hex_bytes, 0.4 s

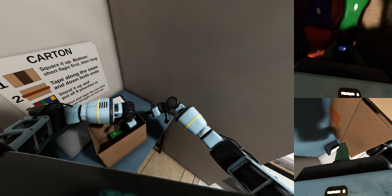R -21 506 413, -83 55 8, -37 -43 -83, 0. L -127 584 381, -15 97 19, -60 -24 76, 51. Base. Head 9 41. Camera 649, 0 66 75, 100 0 0

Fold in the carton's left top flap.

800800800800800800FFB80280979E80080080060C800800800800800
